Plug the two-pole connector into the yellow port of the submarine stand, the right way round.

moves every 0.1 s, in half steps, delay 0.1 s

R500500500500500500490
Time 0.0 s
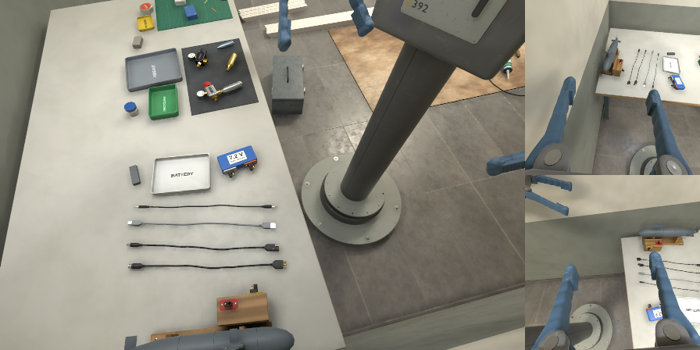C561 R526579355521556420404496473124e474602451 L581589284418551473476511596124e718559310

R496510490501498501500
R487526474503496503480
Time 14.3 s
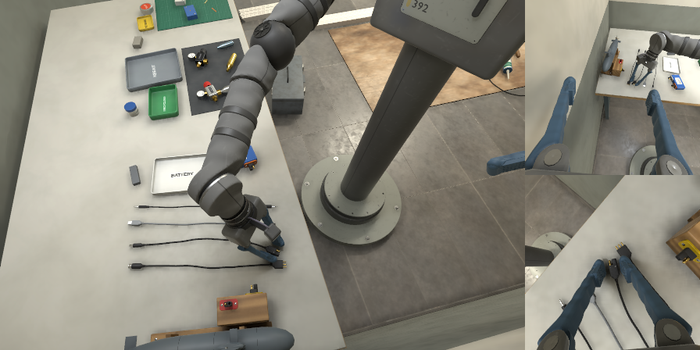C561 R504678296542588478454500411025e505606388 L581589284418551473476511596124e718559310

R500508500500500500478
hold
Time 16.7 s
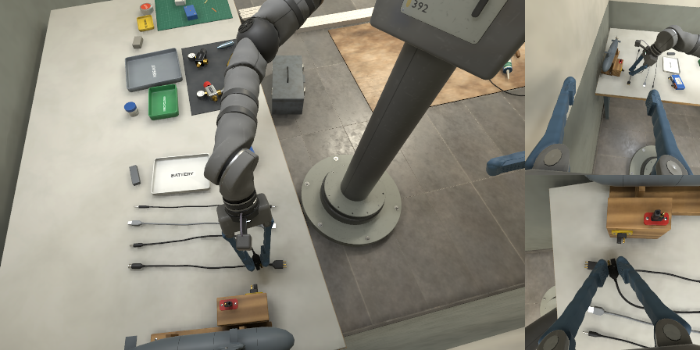C561 R493669285509588454402500481016e498611398 L581589284418551473476511596124e718559310

R484506471500530500500
hold
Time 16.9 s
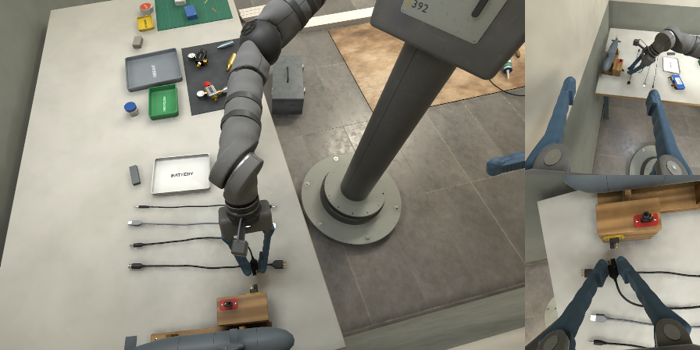C561 R492669282505588453400500490016e500611396 L581589284418551473476511596124e718559310

hold
hold
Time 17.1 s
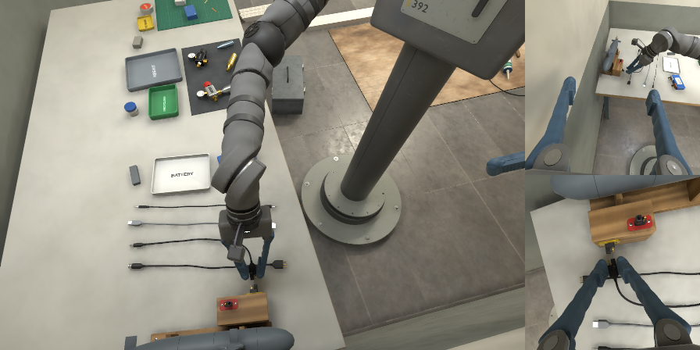C561 R491669281503588453400500493016e500611395 L581589284418551473476511596124e718559310

hold
hold
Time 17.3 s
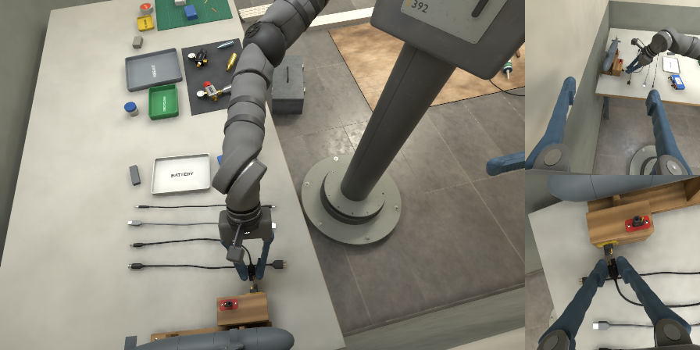C561 R491669281503588453400500494016e500611395 L581589284418551473476511596124e718559310

hold
R499498496501502501500
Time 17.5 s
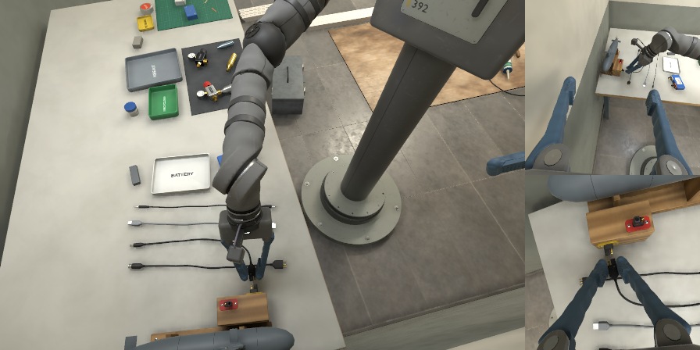C561 R491669281503588453400500494016e500611395 L581589284418551473476511596124e718559310

R499498493503506500500
R499498490
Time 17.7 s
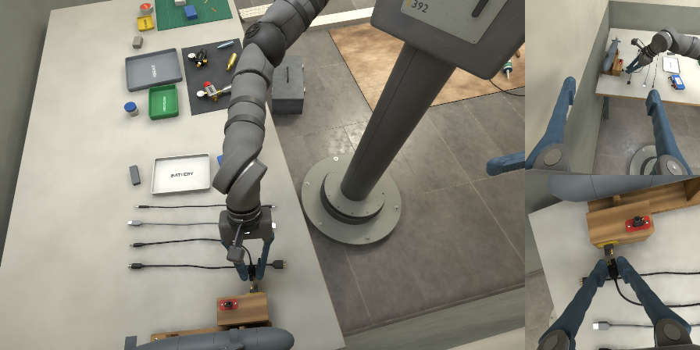C561 R491669281503588453400500494016e501611394 L581589284418551473476511596124e718559310

R499500490
R499500490
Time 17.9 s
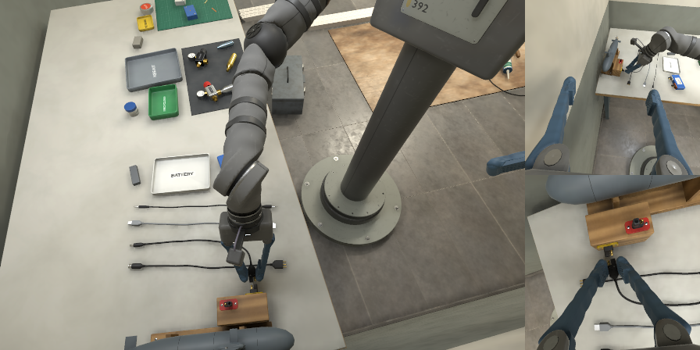C561 R491669280502589454400500496016e502610393 L581589284418551473476511596124e718559310

R501500489
R505498487
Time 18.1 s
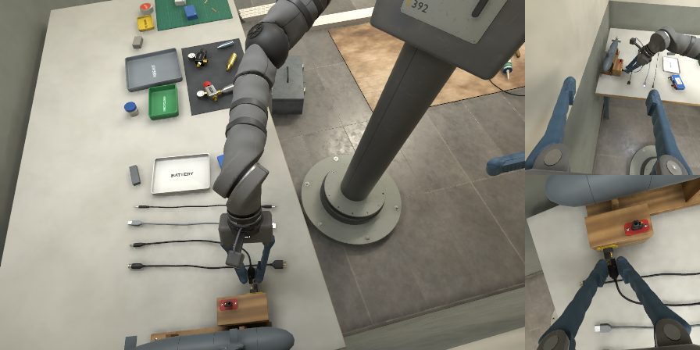C561 R491669279502589454400500496016e503609392 L581589284418551473476511596124e718559310

R508498488499500501500
R508498488
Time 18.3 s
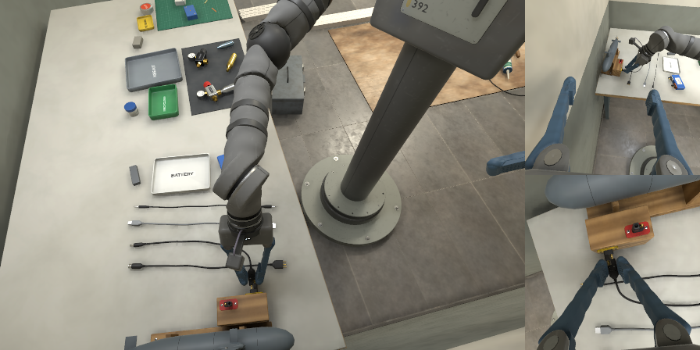C561 R491669278502589454400500497016e503609391 L581589284418551473476511596124e717559310

R508498485
R508498482497500500500
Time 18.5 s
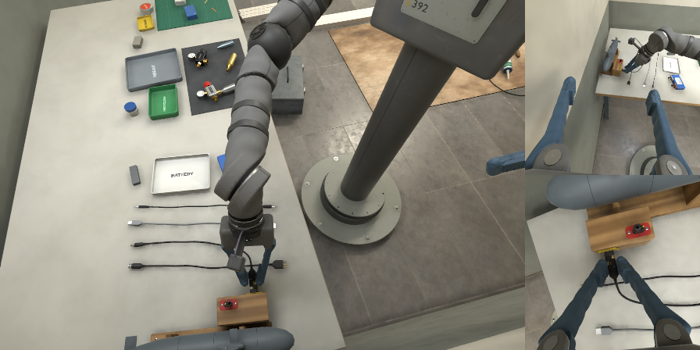C561 R491669278501589454400500497016e504609390 L581589285418551473476511596124e717559310

R509496481
R511496476
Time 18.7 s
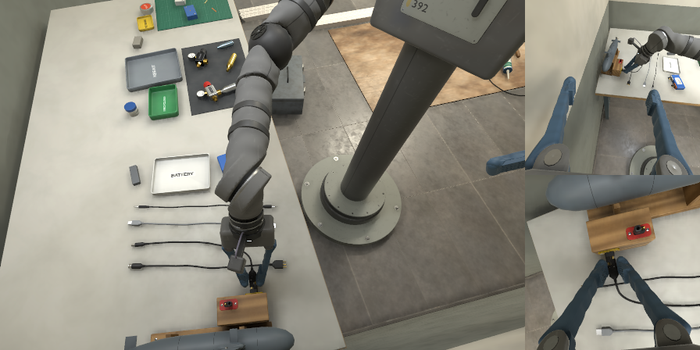C561 R492669278501589454400500497016e504609390 L581589285418551473476511596124e717559310

R511496476
R511498476494498500500
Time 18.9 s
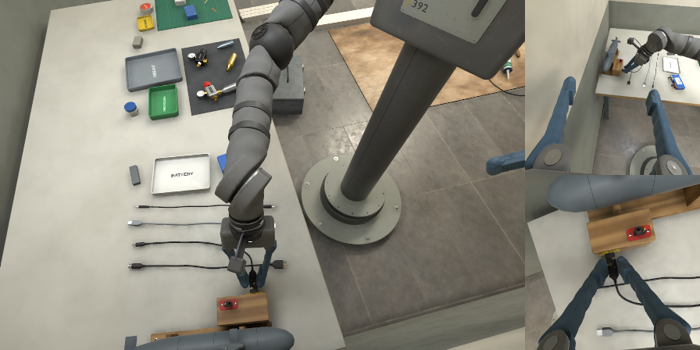C561 R492669277501589454400499497016e505608389 L581589285418551473476511596124e718558310

R509498483
R506498492497500500500
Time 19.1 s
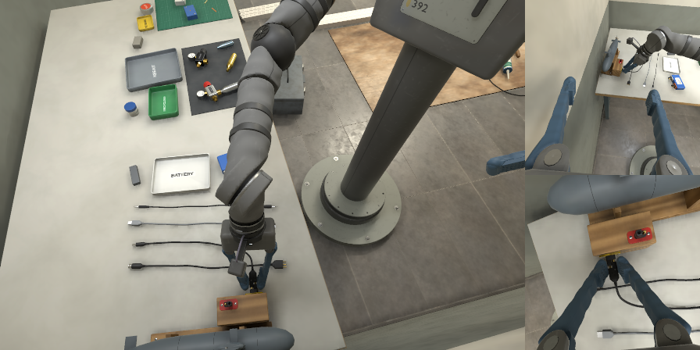C561 R492669276501589454400499496016e505608388 L581589285418551473476511596124e718558310

R501500499500500500500
R500500500
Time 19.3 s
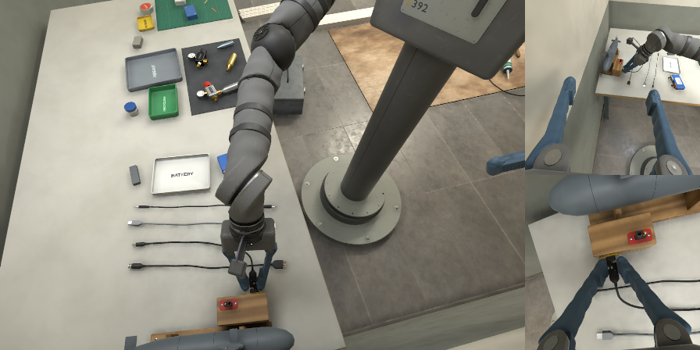C561 R492669276501589454400499496016e505608388 L581589284418551473476511596124e718558310

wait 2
R501500501501500499510
R501500501501500499507 L500500500
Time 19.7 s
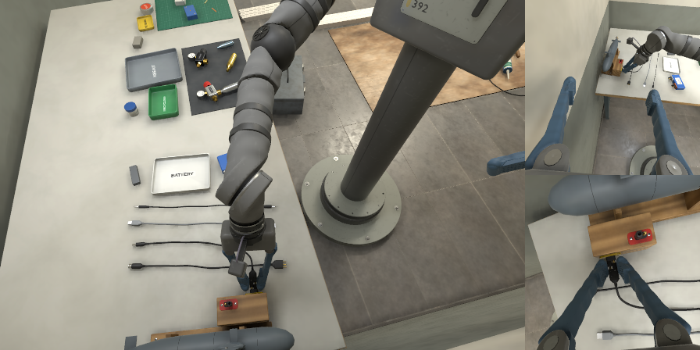C561 R492669276501589454400499496016e505608388 L581589284418551473476511596124e718559310

hold
R500500500
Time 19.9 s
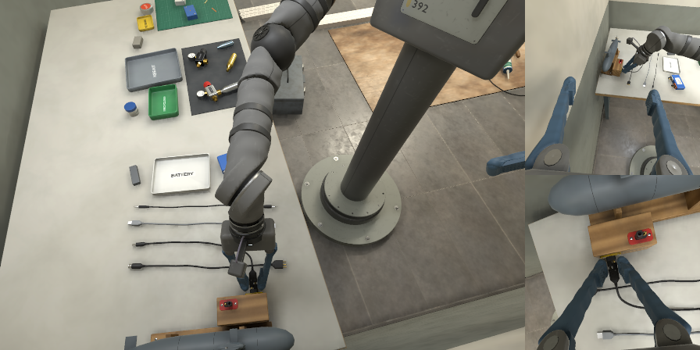C561 R492669276502589454400500496026e505608388 L581589284418551473476511596124e718559310

R499500501
R498504518500496500500
R497510535500494500500
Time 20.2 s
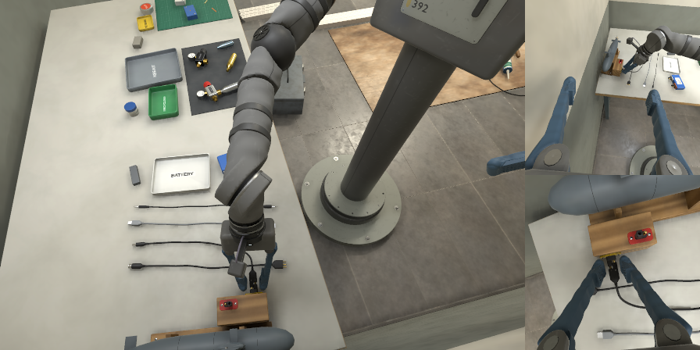C561 R492669276502589454400500496026e505608389 L581589284418551473476511596124e718558310

R495514551500492500500e462536556
R496514552499492499500
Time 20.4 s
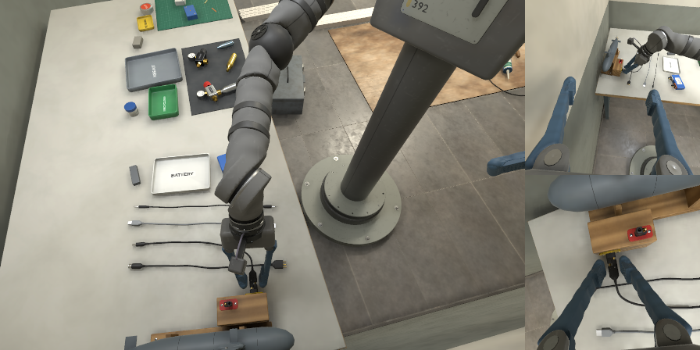C561 R491670281502589454400499494023e502610393 L581589284418551473476511596124e718558310

R498510540
hold
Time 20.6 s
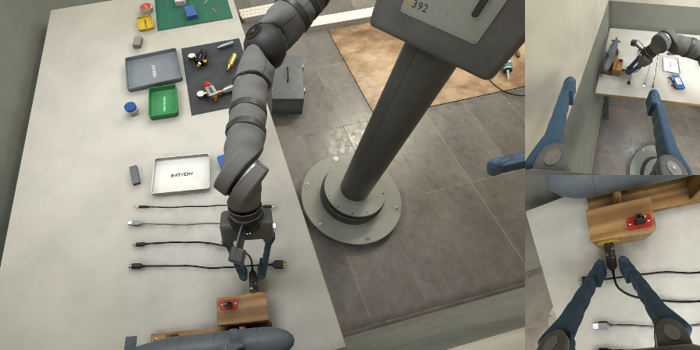C561 R491671284503589454400500492023e499613398 L581589284418551473476511596124e718558310

hold
R501502501500498500477
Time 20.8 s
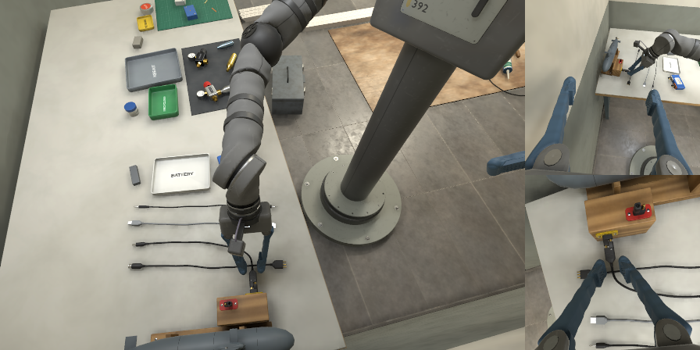C561 R491671285504589454400500492023e498614399 L581589284418551473476511596124e718558310

hold
R500502500500500500500
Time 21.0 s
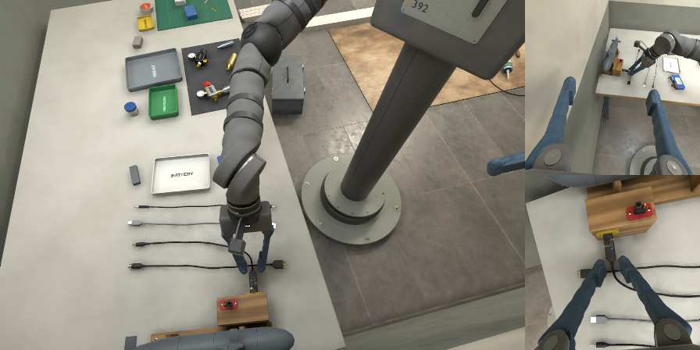C561 R491671285504589454400500491023e498614399 L581589284418551473476511596124e718558310

R500500500
hold
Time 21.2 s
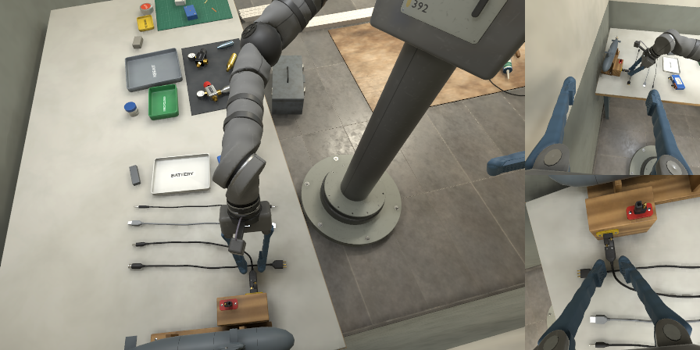C561 R491672286504589454400500492006e498614399 L581589284418551473476511596124e718558310

hold
hold
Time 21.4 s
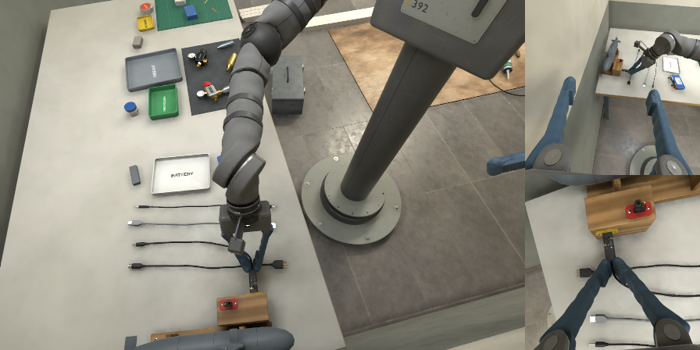C561 R491672286504589454400500492004e498614399 L581589284418551473476511596124e718558310

R502498490
R506496483497500500500 L500500500
R508496476
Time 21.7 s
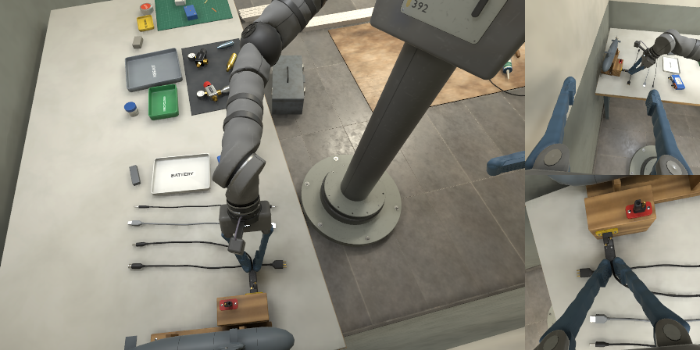C561 R491672286504589454400500492004e499614399 L581589285418551473476511596124e718558310

R511494471
hold
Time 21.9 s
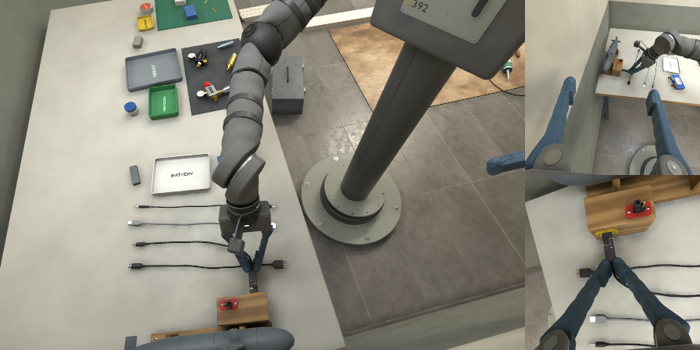C561 R491672285504589454400500492004e499614398 L581589285418551473476511596124e718558310

L499500499
R503496486
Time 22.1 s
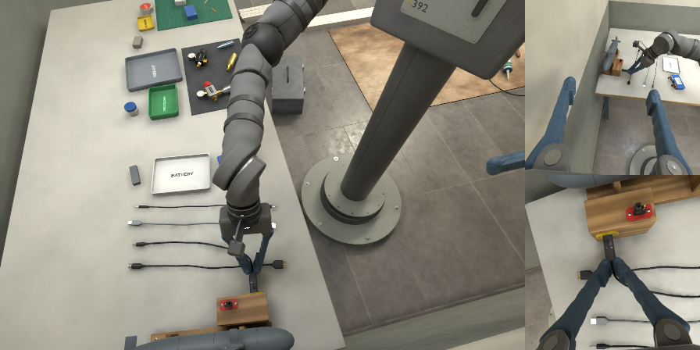C561 R491672285504589454400500492004e499613397 L581589285418551473476512596124e717558310

R500496494499498501500
L500502497
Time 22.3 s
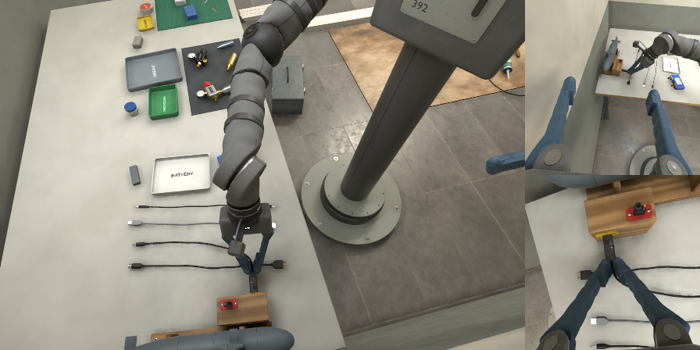C561 R491672285504589454400500492004e499613398 L581589285418551473476511596124e717559310

hold
hold
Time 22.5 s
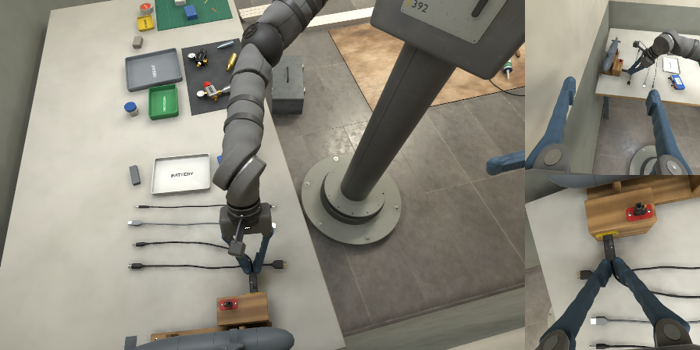C561 R491672285504589454400500492004e499613397 L581589284418551473476511596124e718559310

R502498493 L501500499
hold
hold
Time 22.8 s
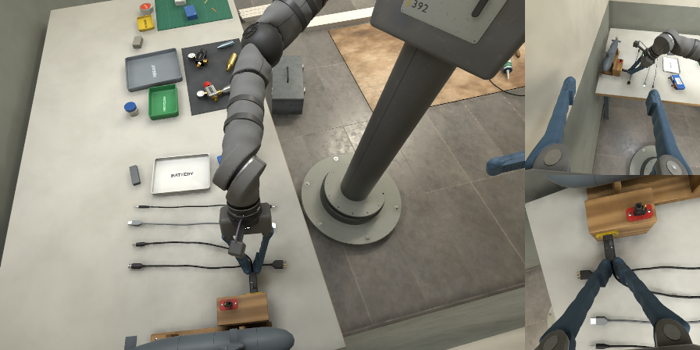C561 R491672285504589454400500492004e499613398 L581589284418551473476511596124e718559310

L500500500
R500498497
R498498504
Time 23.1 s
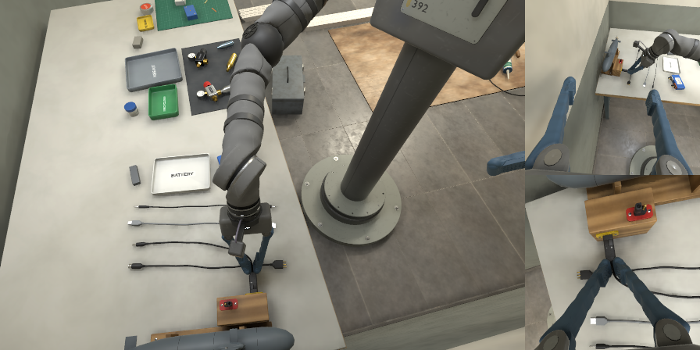C561 R491672285504589454400500492004e499613398 L581589284418551473476511596124e718558310

R500498508
hold
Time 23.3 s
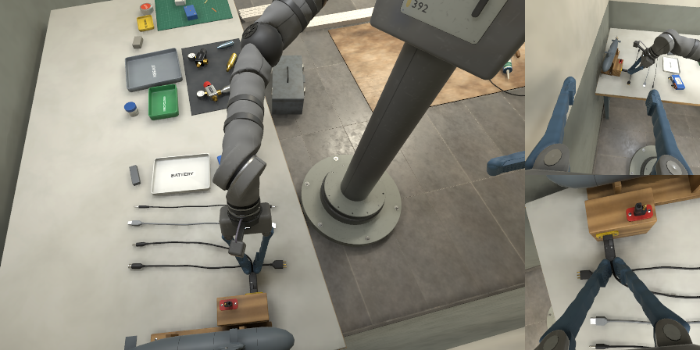C561 R491671285504588454400499491004e499614398 L581589284418551473476511596124e718558310

hold
R498500504501500499500
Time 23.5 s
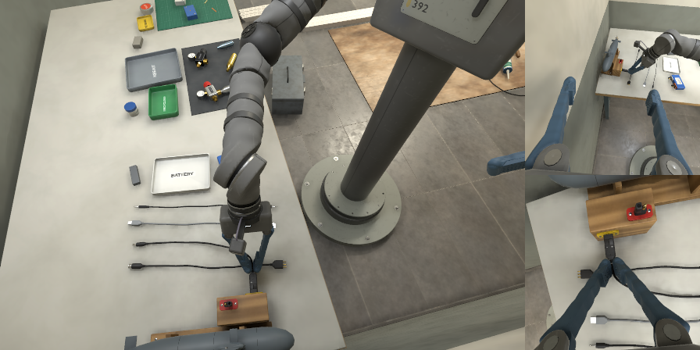C561 R491671285504588453400499491003e498614399 L581589284418551473476511596124e718558310

hold
hold
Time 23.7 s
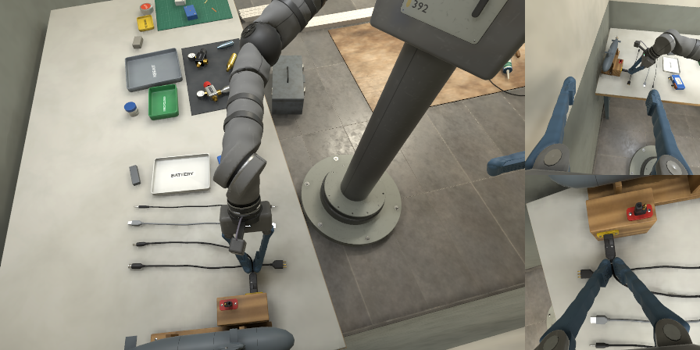C561 R491671285504588453400500491003e498614399 L581589284418551473476511596124e718559310

hold
hold
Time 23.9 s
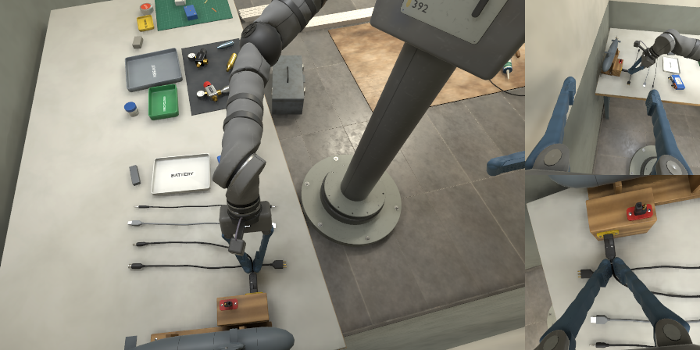C561 R491671285504588454400500491003e498614399 L581589284418551473476511596124e718559310

R499500501 L500500500
R499502499500500500528
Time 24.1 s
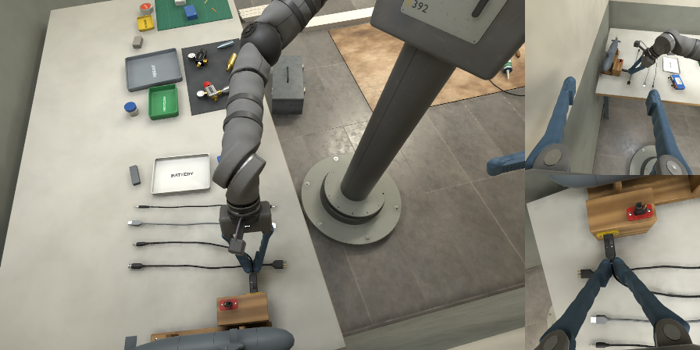C561 R491671285504588454400500491003e498614399 L581589284418551473476511596124e718559310

hold
R500500497
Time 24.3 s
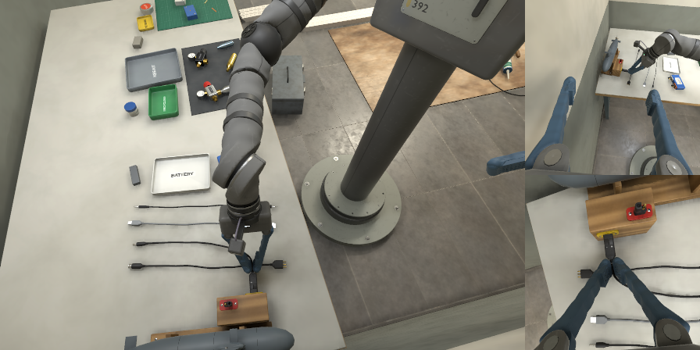C561 R491671285504588453400500491003e498614398 L581589284418551473476511596124e718559310

R500500497
L500500500
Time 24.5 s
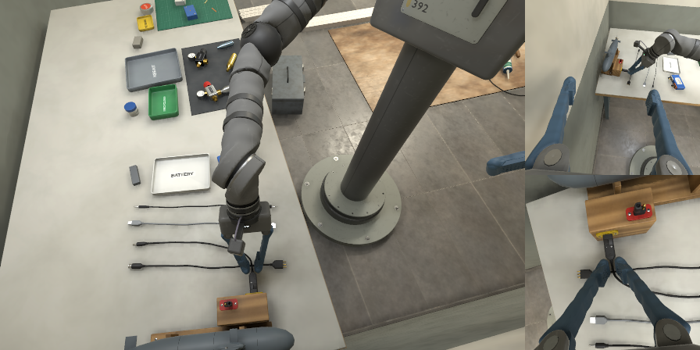C561 R491671285504588453400500491034e499613398 L581589284418551473476511596124e718559310

hold
R500498500
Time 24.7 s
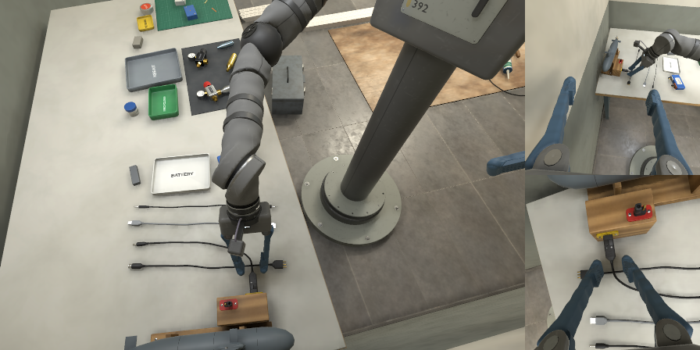C561 R491671285504588454400500491034e499613398 L581589284418551473476511596124e718559310

R500486506
R499470514
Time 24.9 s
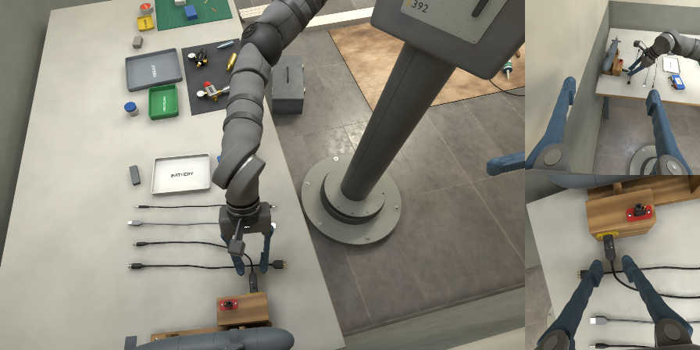C561 R491670285504588454400500491034e498613398 L581589284418551473476511596124e718559310

R496446528
R495428542
